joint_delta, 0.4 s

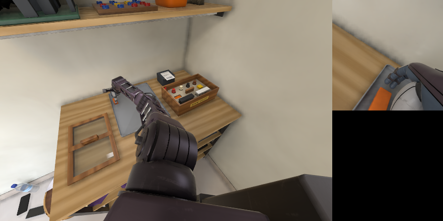R joints 28 53 5 50 43 -54 22, 494 -613 38, 20 17 -96, 62 -78 0, 63, tips 13 1 105, 20 77 105, 6 77 105, -8 34 55, -18 33 50. Torso joints 715. Base. Head -83 49. Camera 60 -82 573, 8 -65 -75, -99 -12 0

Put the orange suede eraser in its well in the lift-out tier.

R503490497478498521489500t500501500i500500500m500500500r500500500l500500499
